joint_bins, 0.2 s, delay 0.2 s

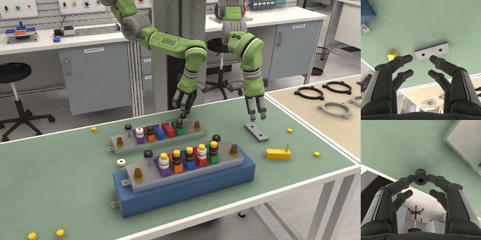R joints -43 -57 88 57 43 -125 130, 250 -46 47, -15 -15 -98, 72 -69 0, 24, tips 19 -19 146, 18 20 148, -18 27 147, -18 -27 147. L joints -11 -23 74 53 34 -129 43, 479 178 114, 5 21 -98, -98 20 0, 34, tips 18 25 147, 18 -25 147, -18 -24 147, -18 25 147. Torso joints 770. Base. Camera 1384 -276 680, -84 16 -52, 19 98 0

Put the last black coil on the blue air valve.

153 140 124 132 125 116 72 18 128 128 128 128 128 128 128 128 128 128 128 128 128 128 128 128 128 128 128 69 128 128 128 128 128 128 128 128 128 128 128 128 128 128 128 128
